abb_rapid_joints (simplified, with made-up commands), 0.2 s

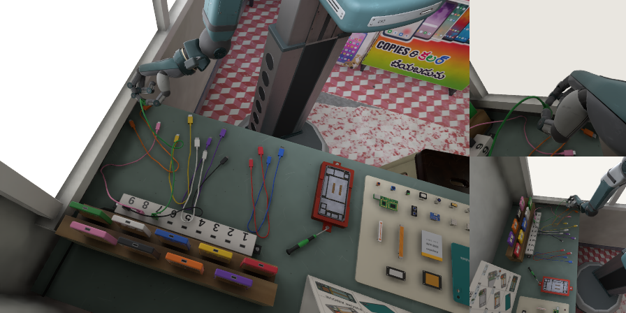R joints 92 59 112 -52 60, 79 -603 972, 50 -56 -65, -71 -70 6, 2, tips 17 34 106, 18 57 108, 6 45 62. Torso joints 809. Base. Camera 567 -595 1599, -39 22 -89, 36 93 7
MoveAbsJ [91.7,58.8,112.5,-52.2,59.8], v10, fine, tool0;
g_MoveTo 1.6;
Set_thumb [16.5,34.3,106.1];
Set_index [18.4,56.9,108.1];
Set_middle [6.4,44.9,62.5];
Set_torso [808.7];
Set_base [0.0,0.0,0.0];

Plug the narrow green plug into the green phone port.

MoveAbsJ [91.6,58.8,112.5,-52.1,59.9], v80, fine, tool0;
g_MoveTo 0.4;
Set_thumb [16.8,38.3,104.1];
Set_index [19.5,50.9,104.9];
Set_middle [6.4,44.9,62.4];
Set_base [17.2,0.0,0.0];
